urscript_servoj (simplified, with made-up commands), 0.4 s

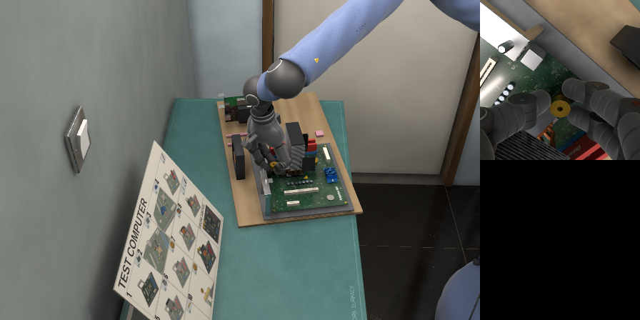R joints 126 -5 -139 70 -62 55 -161, 876 38 865, -12 -10 -99, 74 -67 -3, 14, tips 0 -21 177, 15 11 178, -15 19 178. Torso joints 424. Base. Camera 830 1218 1939, 8 -74 -67, -100 -9 -3
servoj([2.1991, -0.0799, -2.4345, 1.2286, -1.0888, 0.9609, -2.8089])
rq_move(232)
set_thumb([0.000, -0.021, 0.177])
set_index([0.015, 0.011, 0.178])
set_middle([-0.015, 0.019, 0.178])
set_torso([0.424])
set_base([0.000, 0.000, 0.0000])

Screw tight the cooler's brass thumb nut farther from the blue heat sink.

servoj([2.1745, -0.0580, -2.3979, 1.2041, -1.1378, 0.9578, -2.6638])
rq_move(255)
set_thumb([0.000, 0.001, 0.168])
set_index([0.015, -0.005, 0.171])
set_middle([-0.015, 0.002, 0.172])
set_base([0.000, 0.000, -0.0001])
